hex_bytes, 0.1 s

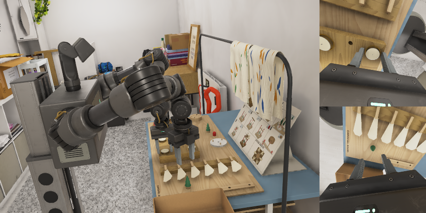R 42 526 906, 0 100 0, 85 0 53, 50. L -41 605 1140, 0 100 1, -100 0 -9, 50. Base. Camera 1407, -3 32 95, 99 11 0

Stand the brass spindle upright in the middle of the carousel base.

8008008008008008008BD7FF8017998008008008B8800800800
